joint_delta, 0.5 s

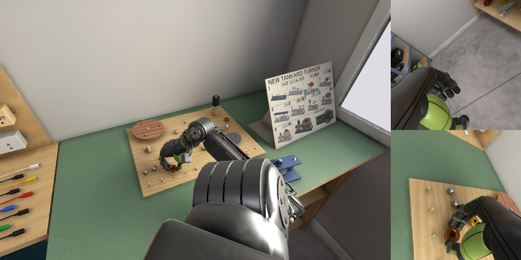R joints -27 30 47 117 58 -79 -26, 285 -480 30, -1 -1 -100, 100 10 -1, 22, tips 15 28 124, 24 65 126, 6 65 125, -10 40 59, -21 40 54. L joints -47 58 92 132 68 -109 41, 221 533 284, 1 1 -100, -71 -71 -1, 41, tips 15 -19 124, 21 -75 125, 4 -75 125, -13 -75 121, -28 -76 109. Torso joints 467. Base. Head -70 40. Camera 48 -79 596, 26 -72 -64, -94 -34 0

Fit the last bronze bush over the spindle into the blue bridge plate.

R469504610525537450534485t502516495i499491498m500492497r499502497l500500498 L500500501500500499500499t500500500i500500500r500500500l500500500 B500500500
